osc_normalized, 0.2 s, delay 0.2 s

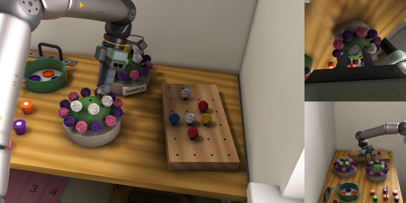R 579 -71 133, -40 18 -90, -76 -61 22, 38. Camera -218 -307 736, 78 9 -62, 14 -99 4

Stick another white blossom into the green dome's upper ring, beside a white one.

[0.083, -0.178, 0.024, -0.055, -0.102, 0.027, 0.31]
